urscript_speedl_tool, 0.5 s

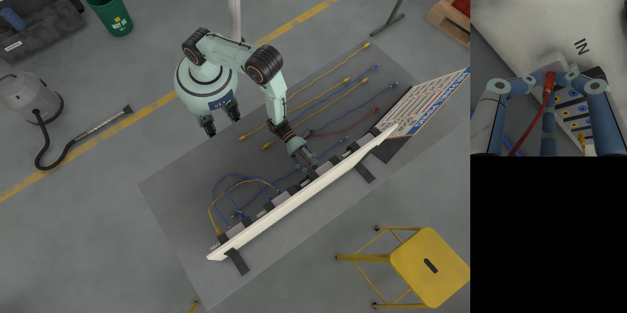R 238 1144 390, 56 10 -82, -69 -50 -53, 20, tips 0 -18 147, 15 9 147, -16 9 146. Base. Camera 2083, -8 93 36, 100 8 0

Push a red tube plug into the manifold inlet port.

speedl(in_tool([0.003, 0.004, 0.004, 0.00, 0.00, 0.00]), a=5)
rq_move(255)
set_thumb([0.000, -0.001, 0.001])
set_index([-0.010, -0.005, 0.001])
set_middle([-0.001, 0.001, -0.001])
set_base([0.000, 0.000, 0.000])
